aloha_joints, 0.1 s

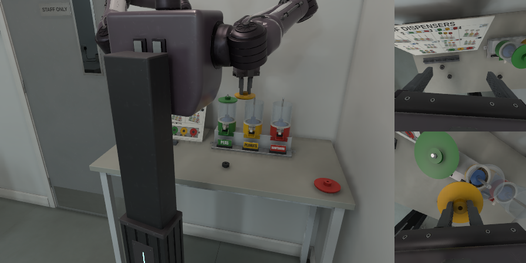R joints 113 20 -117 87 -72 23 112, 531 -92 1165, 0 0 -100, 68 -73 -1, 27. L joints 129 31 -130 82 -78 35 133, 559 248 1260, 0 0 -100, 0 -100 0, 110. Torso joints 913. Base. Camera -650 -433 1491, 82 41 -39, 44 -90 -2
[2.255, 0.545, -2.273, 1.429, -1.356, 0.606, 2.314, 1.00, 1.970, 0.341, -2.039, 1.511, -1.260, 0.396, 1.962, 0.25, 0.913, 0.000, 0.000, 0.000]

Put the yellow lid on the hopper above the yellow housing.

[2.257, 0.546, -2.273, 1.429, -1.357, 0.607, 2.314, 1.00, 1.968, 0.305, -2.073, 1.341, -1.279, 0.445, 1.871, 0.00, 0.912, 0.000, 0.000, 0.000]
